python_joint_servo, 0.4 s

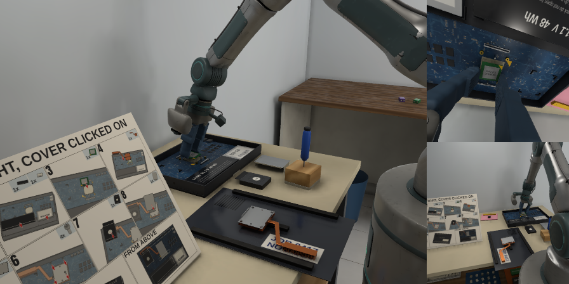R joints 7 49 88 18 30 -23, 709 -51 38, 26 12 -96, -3 99 11, 36. Torso joints 161. Base. Camera 65 802 471, 51 -79 -35, -84 -54 -1
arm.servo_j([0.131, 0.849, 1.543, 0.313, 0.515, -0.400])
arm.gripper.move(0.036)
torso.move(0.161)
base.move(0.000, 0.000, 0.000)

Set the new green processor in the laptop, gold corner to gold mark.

arm.servo_j([0.132, 0.853, 1.542, 0.317, 0.513, -0.410])
arm.gripper.move(0.034)
